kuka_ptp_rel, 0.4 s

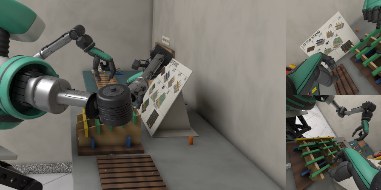R joints 89 76 -57 101 124 -89 -60, 460 -285 151, 1 3 -100, 1 100 3, 11, tips 15 29 124, 15 66 125, 6 44 74, -10 40 66, -21 39 60. L joints 93 28 -53 100 67 -86 23, 562 8 189, 2 -4 -100, -77 63 -4, 23, tips 15 -28 125, 24 -66 125, 7 -66 125, -10 -40 66, -21 -39 60. Torso joints 146. Base. Camera -560 -1323 531, 70 68 -23, 70 -71 3

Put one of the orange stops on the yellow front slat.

R: PTP_REL {A1 4.12, A2 -0.20, A3 -1.96, A4 -0.69, A5 1.05, A6 -1.46, A7 0.94}
R: GRIP(15.3)
R: SET_index({index_x 0.7, index_y -4.5, index_z -0.5})
L: PTP_REL {A1 -0.09, A2 0.37, A3 0.18, A4 0.76, A5 0.07, A6 -0.14, A7 0.32}
L: GRIP(22.4)
